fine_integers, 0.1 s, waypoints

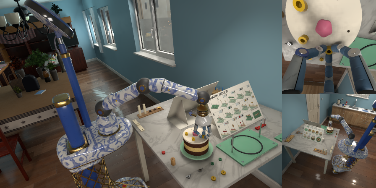R 521 -419 148, 1 0 -100, 94 -34 1, 12, tips 0 -14 146, 12 7 146, -12 7 146. Base. Camera -94 -1112 876, 33 85 -41, 89 -42 -16
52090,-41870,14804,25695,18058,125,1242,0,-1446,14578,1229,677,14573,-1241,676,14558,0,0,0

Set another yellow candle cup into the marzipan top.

52077,-41917,14593,25756,18077,128,0,0,-701,14199,393,80,14074,-478,215,14158,33,10,-1
